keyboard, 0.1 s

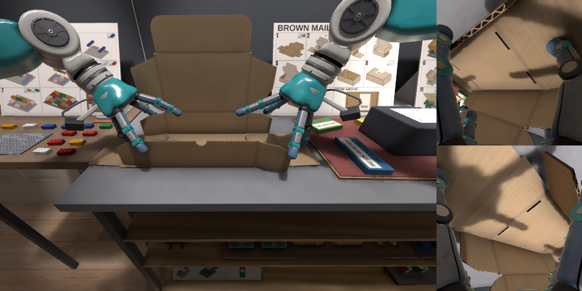R 127 185 314, -40 91 1, -91 -40 0, 126, tips 0 -81 118, 94 0 110, 0 94 111, -93 0 111. L -152 189 323, 58 81 1, -81 58 -13, 122, tips 0 61 126, 79 0 120, 0 -74 123, -76 0 121. Base. Head 0 36. Camera 240, 0 58 81, 100 0 0

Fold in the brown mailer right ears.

R> thumb 0 3 0 index -6 0 5 middle 0 -6 5 ring 6 0 6 L> z4
